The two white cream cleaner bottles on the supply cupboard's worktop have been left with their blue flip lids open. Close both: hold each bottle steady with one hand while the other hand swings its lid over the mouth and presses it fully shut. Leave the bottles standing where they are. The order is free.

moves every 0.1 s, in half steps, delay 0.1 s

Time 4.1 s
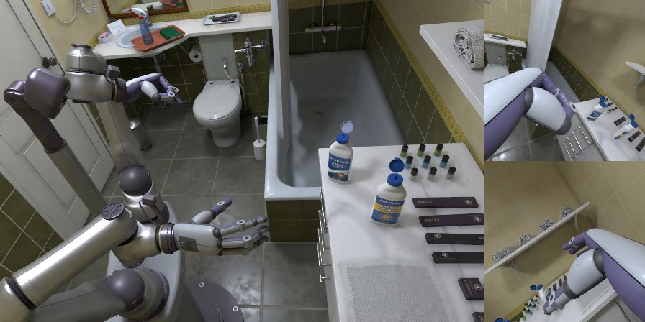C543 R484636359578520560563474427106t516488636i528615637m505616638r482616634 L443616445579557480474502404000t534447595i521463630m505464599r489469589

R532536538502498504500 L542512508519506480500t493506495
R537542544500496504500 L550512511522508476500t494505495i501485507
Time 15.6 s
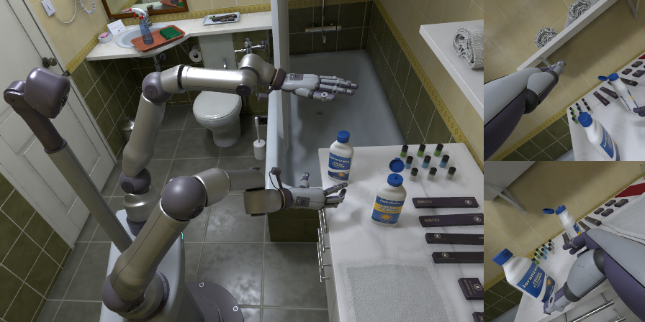C543 R543694427553534578583500444106t517488635i528615637m505616638r482616634 L544645459549587490415550517033t561386582i533342607m505330611r478341608

R517502471500498500500 L516500483476498510500
R519500471502496499500 L516498483471498510500r500499499
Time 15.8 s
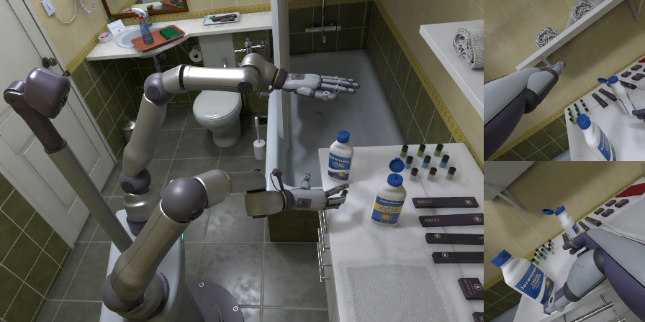C543 R545694424552534578583500444106t517488635i528615637m506616638r482616634 L546645457546587483413549513033t561386582i533342606m506330611r478339606

R523500464504496498500 L517498480468498511500
R524500463504494498500 L516496483466498512500r500499499
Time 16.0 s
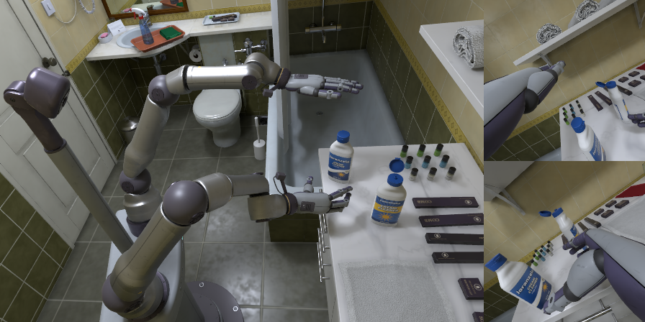C543 R547694421551533579584500446106t517488635i528615637m506616638r482616634 L547645455543586473412546506033t561386582i533342606m506330611r478339606

R523500462 L517498485465498511500
R522498463502496499500 L515500486465496511500
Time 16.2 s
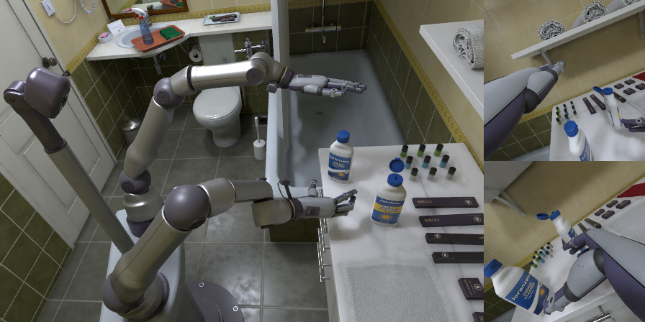C543 R550694416550532581585500448106t517488635i528615637m506616638r482616634 L549644452539584463409543500033t561385582i533342606m506330611r478339605

R524498463504494498500 L514500484464496513500
R524500463504494498500 L513500487464498513500
